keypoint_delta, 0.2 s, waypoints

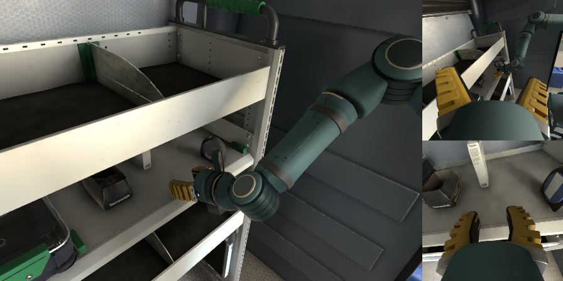R -33 416 467, -65 42 63, 70 0 71, 46. L -125 122 67, 30 7 95, 86 42 -31, 87. Camera 1261, 3 54 84, 100 -5 0

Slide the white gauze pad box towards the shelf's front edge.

R457500524504498504497498498 L500500500504502498496498501
